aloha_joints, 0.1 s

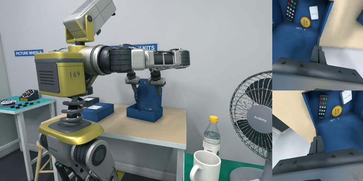R joints 91 37 -99 90 70 -69 62, 568 -175 189, 39 -3 -92, 6 100 0, 1. L joints 89 14 -96 77 69 -73 68, 575 30 189, 40 0 -92, -1 100 0, 1. Torso joints 431. Base. Camera -439 -567 415, 85 49 -19, 50 -87 -1
[1.547, 0.245, -1.684, 1.340, 1.197, -1.276, 1.181, 0.01, 1.586, 0.642, -1.736, 1.569, 1.227, -1.210, 1.082, 0.01, 0.431, 0.000, 0.000, 0.000]

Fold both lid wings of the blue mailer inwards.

[1.546, 0.265, -1.693, 1.387, 1.162, -1.267, 1.220, 0.00, 1.584, 0.656, -1.745, 1.613, 1.177, -1.205, 1.138, 0.00, 0.431, 0.000, 0.000, 0.000]
